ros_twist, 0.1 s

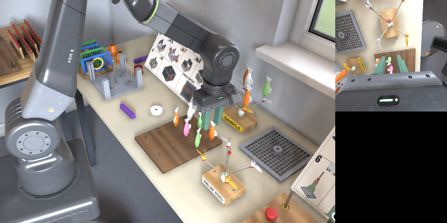R 528 -52 960, 0 0 -100, -99 -15 0, 31. Base. Camera 168 -626 1548, 28 72 -64, 93 -36 1

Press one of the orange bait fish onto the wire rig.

twist: {linear: {x: 0.092, y: 0.124, z: -0.026}, angular: {x: -0.01, y: 0.01, z: 0.59}}
gripper: {position: 0.031}
cmd_vel: {linear: {x: 0.000, y: 0.000}, angular: {z: 0.00}}
